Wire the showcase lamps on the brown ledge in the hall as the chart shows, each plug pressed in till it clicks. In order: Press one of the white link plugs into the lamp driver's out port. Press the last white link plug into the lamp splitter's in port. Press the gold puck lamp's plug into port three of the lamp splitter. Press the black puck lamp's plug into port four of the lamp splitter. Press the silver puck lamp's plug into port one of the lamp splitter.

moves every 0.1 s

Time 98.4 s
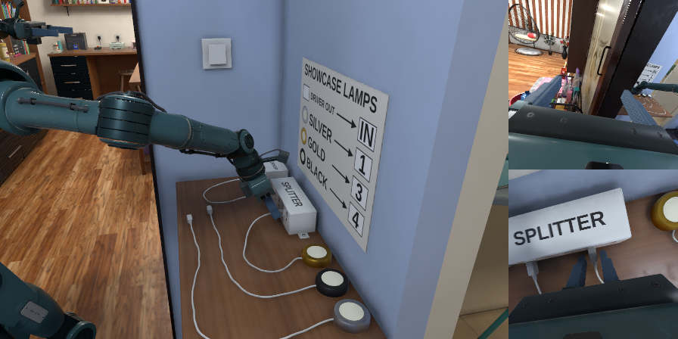C524 R515623460543590508519500402026e446545404 L344524584600507505505499400110e245571551

hold
R496495499500499500500
R490487498
R482482500500492501506
R474483503500481502500
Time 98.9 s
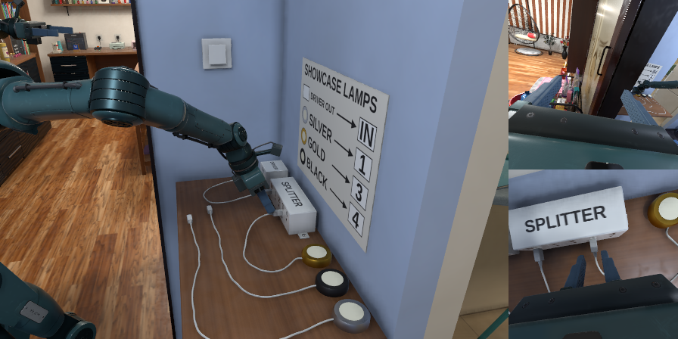C524 R509618461542590512527500404032e445535404 L344524584600507505505499400110e245571551

R470487506500473502508
R470492508500468501500
R471495509500466501503
R471497509500466502500
R470499508500466502500
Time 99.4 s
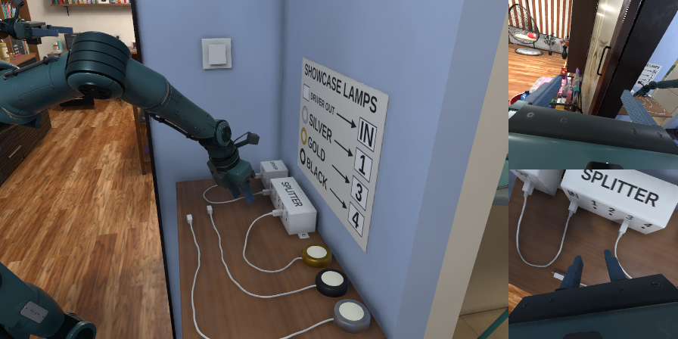C524 R494614465528590533576500436040e440521400 L344524584600507505505499400110e245571551

R470501508500466501500
R470503508500465501500
R470505508500465501500
R471506507500466501500
R471507506499467501500
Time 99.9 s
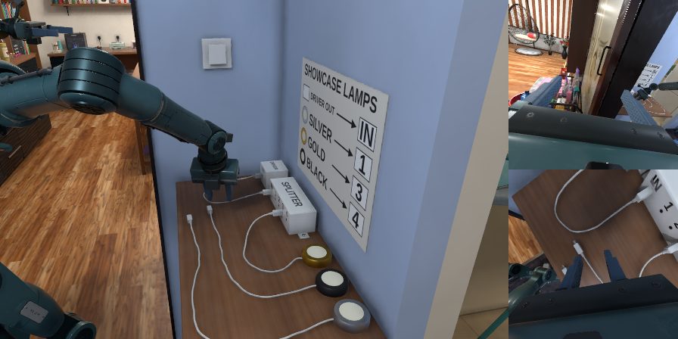C524 R478616469503591542600500493040e438526394 L344524584600507505505499400110e245571551

R475506504499472500500
R481505503500479500500
R489503501500487501500
hold
R500500500500499500500
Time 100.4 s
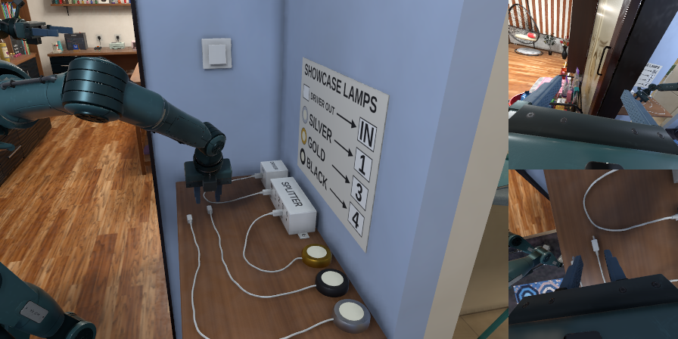C524 R471618470492591541598500520040e439530394 L345524584600507505505499400110e245571551

hold
R500500500
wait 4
R501509504500499500493
R501518509500499500490
R501522511500499500500
R501521509500499500500
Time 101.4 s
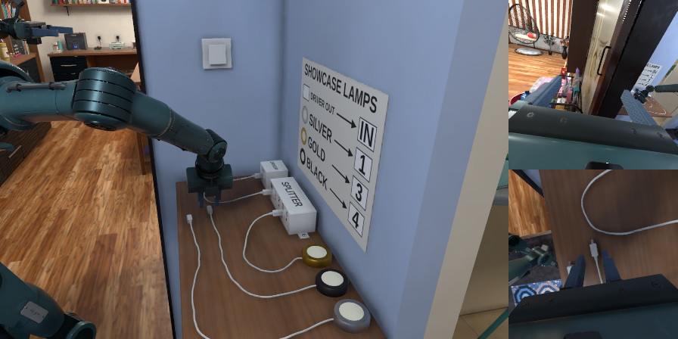C524 R471624473491591541598500522030e442535397 L345524584600507505505499400110e245571551

R499517507
R498512505
R499506503
hold
hold
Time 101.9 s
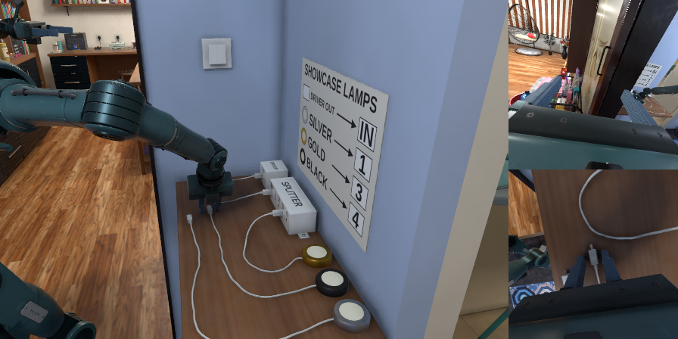C524 R471629475491591541598500522030e443539399 L344524584600507505505499400110e245571551

R501501500500500500470
hold
hold
R498501500
hold
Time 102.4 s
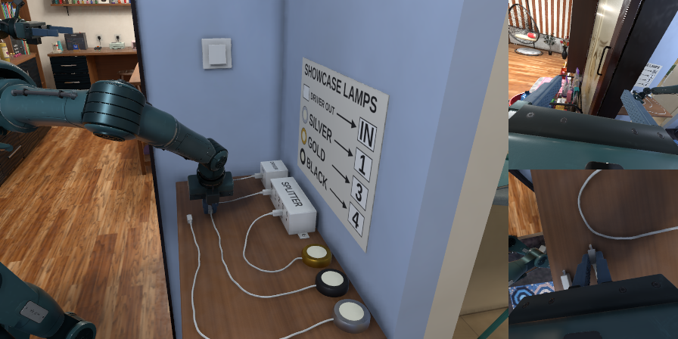C524 R471629475491591541598500522012e443539399 L344524584600507505505499400110e245571551

hold
hold
hold
R500491500
R502481498500502500500
R510475494500511499500
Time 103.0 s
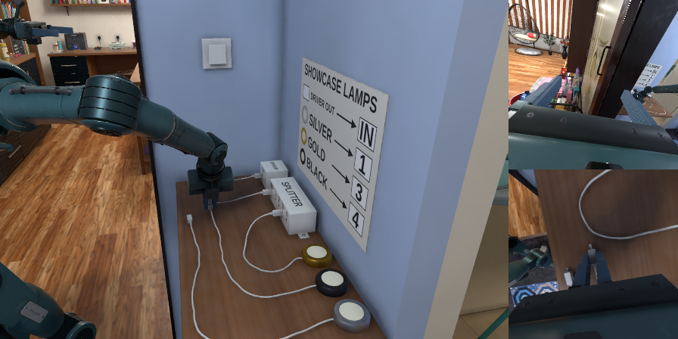C524 R472624475492591541598500519012e443537398 L345524584600507505505499400110e245571551

R517476489500521500500
R523483486500528500500e492482492
R525490485500531500500
R526495484500532499500
R525497483500532499500
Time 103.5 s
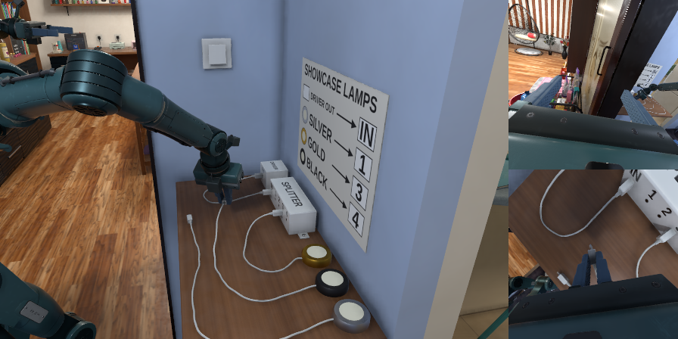C524 R484617466514591539594500466012e439527395 L344524584600507505505499400110e245571551

R525498483500532499500
R525500483499532499500
R525502482499533499500
R525504481500533499500
R525505481500532499500
